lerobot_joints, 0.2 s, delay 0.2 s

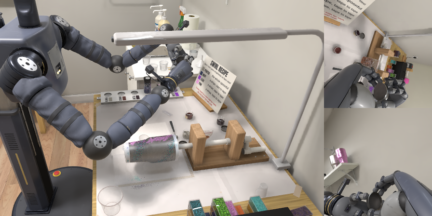R joints 50 26 -54 90 15 6 95, 626 54 332, 13 99 -9, 79 -5 61, 34, tips 15 19 124, 24 68 125, 6 69 125, -10 43 56, -22 41 51. L joints 49 12 -5 82 74 -91 92, 625 70 328, -13 -99 9, -59 15 79, 34, tips 15 -22 124, 24 -71 125, 6 -71 125, -10 -40 63, -21 -39 57. Torso joints 663. Base. Camera 458 -1023 811, 7 83 -56, 100 -6 3
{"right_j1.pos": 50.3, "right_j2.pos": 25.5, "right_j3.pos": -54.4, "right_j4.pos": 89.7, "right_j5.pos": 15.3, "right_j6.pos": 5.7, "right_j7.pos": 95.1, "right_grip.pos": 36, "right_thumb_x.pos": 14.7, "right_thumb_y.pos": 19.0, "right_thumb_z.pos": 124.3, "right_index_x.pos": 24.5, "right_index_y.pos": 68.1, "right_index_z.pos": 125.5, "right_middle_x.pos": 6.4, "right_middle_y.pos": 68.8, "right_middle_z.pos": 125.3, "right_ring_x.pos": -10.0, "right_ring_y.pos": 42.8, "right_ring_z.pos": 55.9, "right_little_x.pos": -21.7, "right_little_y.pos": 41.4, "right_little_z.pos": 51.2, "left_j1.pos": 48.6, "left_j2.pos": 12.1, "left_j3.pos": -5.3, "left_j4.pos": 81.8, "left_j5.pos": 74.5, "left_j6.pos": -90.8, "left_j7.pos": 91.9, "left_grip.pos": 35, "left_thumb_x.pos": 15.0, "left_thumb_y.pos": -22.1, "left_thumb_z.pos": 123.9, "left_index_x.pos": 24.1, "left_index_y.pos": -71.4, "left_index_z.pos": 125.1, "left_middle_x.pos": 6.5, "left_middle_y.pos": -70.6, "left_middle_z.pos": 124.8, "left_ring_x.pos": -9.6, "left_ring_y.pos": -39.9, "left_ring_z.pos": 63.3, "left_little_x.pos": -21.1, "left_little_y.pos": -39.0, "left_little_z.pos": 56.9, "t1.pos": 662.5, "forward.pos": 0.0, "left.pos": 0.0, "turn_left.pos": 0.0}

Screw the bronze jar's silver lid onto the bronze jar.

{"right_j1.pos": 50.2, "right_j2.pos": 25.6, "right_j3.pos": -54.4, "right_j4.pos": 89.6, "right_j5.pos": 15.3, "right_j6.pos": 5.7, "right_j7.pos": 95.1, "right_grip.pos": 42, "right_thumb_x.pos": 14.9, "right_thumb_y.pos": 15.5, "right_thumb_z.pos": 124.6, "right_index_x.pos": 24.6, "right_index_y.pos": 71.1, "right_index_z.pos": 125.7, "right_middle_x.pos": 6.6, "right_middle_y.pos": 71.9, "right_middle_z.pos": 125.7, "right_ring_x.pos": -10.1, "right_ring_y.pos": 43.1, "right_ring_z.pos": 55.7, "right_little_x.pos": -21.2, "right_little_y.pos": 41.0, "right_little_z.pos": 51.5, "left_j1.pos": 48.6, "left_j2.pos": 12.2, "left_j3.pos": -5.2, "left_j4.pos": 81.8, "left_j5.pos": 74.5, "left_j6.pos": -90.8, "left_j7.pos": 91.8, "left_grip.pos": 20, "left_thumb_x.pos": 16.0, "left_thumb_y.pos": -35.9, "left_thumb_z.pos": 120.6, "left_index_x.pos": 22.9, "left_index_y.pos": -63.2, "left_index_z.pos": 123.2, "left_middle_x.pos": 6.4, "left_middle_y.pos": -64.2, "left_middle_z.pos": 122.7, "left_ring_x.pos": -9.5, "left_ring_y.pos": -39.9, "left_ring_z.pos": 59.4, "left_little_x.pos": -20.3, "left_little_y.pos": -39.5, "left_little_z.pos": 54.1, "t1.pos": 662.5, "forward.pos": 0.0, "left.pos": 0.0, "turn_left.pos": 0.0}
